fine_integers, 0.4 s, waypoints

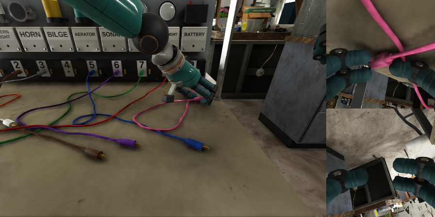R 502 -344 132, 67 0 -74, 27 93 25, 26, tips 0 -22 129, 12 21 131, -12 21 131. L 592 -110 7, 36 -57 -74, 73 66 -16, 19, tips 0 18 130, 12 -19 130, -12 -17 131. Base. Head 0 29. Camera 191 0 193, 88 0 -48, 0 -100 0
50180,-34369,13199,4538,23707,1778,2588,0,-2214,12893,1151,2095,13070,-1152,2074,13061,59225,-10978,737,9313,23006,-5683,1870,0,1793,12956,1151,-1876,13001,-1152,-1699,13074,0,0,0,-12,4994

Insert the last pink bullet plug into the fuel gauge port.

50184,-34382,13200,4538,23705,1779,2574,0,-2208,12895,1151,2133,13061,-1151,2047,13049,59165,-10939,546,9318,23022,-5685,862,0,1341,12977,1152,-1302,13069,-1152,-948,13076,-2,-2,0,-14,4992
